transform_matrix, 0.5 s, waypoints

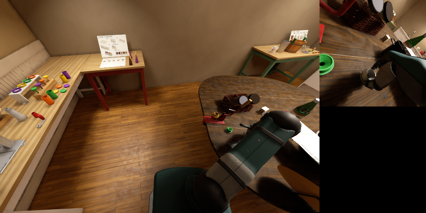R 460 -534 52, -6 -4 -100, 66 -75 -1, 21, tips 15 22 124, 15 71 125, 6 45 63. Base. Camera 19 174 846, 68 1 -74, 2 -100 0
matrix: 0.747 0.662 -0.059 0.460 0.660 -0.750 -0.042 -0.534 -0.072 -0.008 -0.997 0.052; gripper: 0.021; thumb: 0.015 0.022 0.124; index: 0.015 0.071 0.125; middle: 0.006 0.045 0.063
base: 0.000 0.000 0.000

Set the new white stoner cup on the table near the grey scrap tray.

matrix: 0.748 0.662 -0.055 0.461 0.660 -0.750 -0.047 -0.533 -0.072 -0.001 -0.997 0.032; gripper: 0.026; thumb: 0.015 0.017 0.124; index: 0.015 0.076 0.125
